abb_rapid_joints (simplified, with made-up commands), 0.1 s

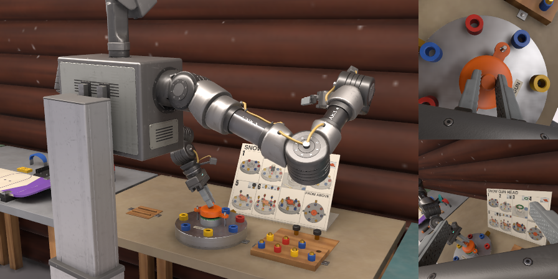R joints -16 68 53 109 -66 38 -105, 434 -473 535, 60 76 -23, 76 -64 -14, 110. L joints 74 9 -118 104 -32 -33 -78, 420 -50 125, 20 -46 -87, -92 -40 0, 21. Torso joints 928. Base. Camera -961 -1136 788, 76 60 -23, 62 -79 -1
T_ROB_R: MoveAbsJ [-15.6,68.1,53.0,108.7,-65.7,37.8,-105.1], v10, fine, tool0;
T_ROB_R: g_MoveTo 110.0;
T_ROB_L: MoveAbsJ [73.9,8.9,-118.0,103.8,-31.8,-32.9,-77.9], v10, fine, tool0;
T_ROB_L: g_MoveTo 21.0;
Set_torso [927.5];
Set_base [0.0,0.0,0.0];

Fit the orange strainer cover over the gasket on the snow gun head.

T_ROB_L: MoveAbsJ [73.2,8.8,-118.3,103.1,-31.0,-33.0,-78.8], v40, fine, tool0;
T_ROB_L: g_MoveTo 13.0;
